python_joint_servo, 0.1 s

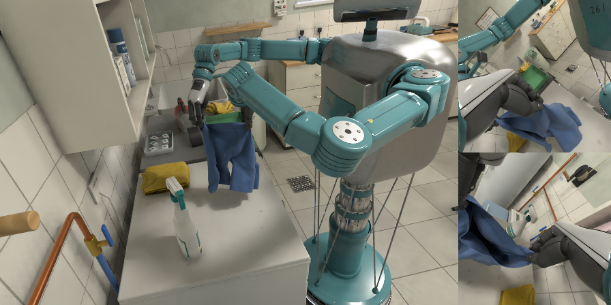R joints 100 25 -83 78 92 -57 -7, 583 -37 1162, 12 3 -99, 51 86 9, 0, tips 15 40 124, 21 51 126, 6 49 124. L joints 88 31 -68 94 111 -75 -36, 434 35 1161, -2 -9 -100, 16 98 -9, 0, tips 13 -38 124, 21 -48 125, 4 -50 125. Torso joints 373. Base. Camera 578 795 1555, -8 -84 -53, -98 16 -10
right.servo_j([1.737, 0.442, -1.457, 1.367, 1.613, -0.994, -0.125])
right.gripper.move(0.000)
right.move_thumb(0.015, 0.040, 0.124)
right.move_index(0.021, 0.051, 0.126)
right.move_middle(0.006, 0.049, 0.124)
left.servo_j([1.542, 0.533, -1.180, 1.649, 1.935, -1.314, -0.633])
left.gripper.move(0.000)
left.move_thumb(0.013, -0.038, 0.124)
left.move_index(0.021, -0.048, 0.125)
left.move_middle(0.004, -0.050, 0.125)
torso.move(0.373)
base.move(0.000, 0.000, 0.000)

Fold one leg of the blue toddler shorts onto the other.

right.servo_j([1.737, 0.442, -1.457, 1.367, 1.613, -0.994, -0.126])
right.move_thumb(0.019, 0.072, 0.108)
right.move_index(0.019, 0.027, 0.114)
right.move_middle(0.005, 0.040, 0.119)
left.servo_j([1.542, 0.535, -1.179, 1.651, 1.935, -1.314, -0.631])
left.move_thumb(0.019, -0.070, 0.109)
left.move_index(0.019, -0.027, 0.114)
left.move_middle(0.005, -0.040, 0.120)
